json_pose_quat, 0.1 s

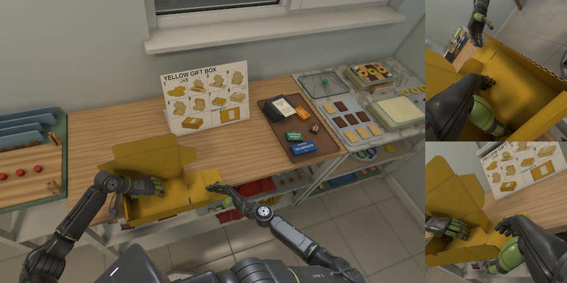R 375 -253 55, 21 88 -43, 97 -23 1, 73, tips 15 3 124, 21 91 125, 5 91 125, -13 91 121, -28 93 108. L 475 -17 15, 14 -3 -99, 15 99 -1, 96, tips 15 9 123, 21 -106 124, 4 -107 125, -12 -107 122, -28 -104 102. Base. Camera 41 -79 980, 53 -24 -82, -32 -95 7
{"right": {"position": [0.375, -0.253, 0.055], "rotation": [0.330, -0.660, -0.527, -0.422], "gripper": 0.073, "thumb": [0.015, 0.003, 0.124], "index": [0.021, 0.091, 0.125], "middle": [0.005, 0.091, 0.125], "ring": [-0.013, 0.091, 0.121], "little": [-0.028, 0.093, 0.108]}, "left": {"position": [0.475, -0.017, 0.015], "rotation": [0.073, 0.075, 0.994, -0.010], "gripper": 0.096, "thumb": [0.015, 0.009, 0.123], "index": [0.021, -0.106, 0.124], "middle": [0.004, -0.107, 0.125], "ring": [-0.012, -0.107, 0.122], "little": [-0.028, -0.104, 0.102]}, "base": [0.000, 0.000, 0.000]}

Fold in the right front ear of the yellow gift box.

{"right": {"position": [0.398, -0.248, 0.054], "rotation": [0.334, -0.654, -0.534, -0.419], "thumb": [0.014, 0.003, 0.124], "middle": [0.004, 0.091, 0.125], "ring": [-0.013, 0.092, 0.121], "little": [-0.028, 0.092, 0.108]}, "left": {"position": [0.476, -0.015, 0.008], "rotation": [0.070, 0.071, 0.995, 0.005], "thumb": [0.016, 0.007, 0.124], "index": [0.022, -0.106, 0.124], "middle": [0.002, -0.102, 0.127], "little": [-0.029, -0.104, 0.102]}}
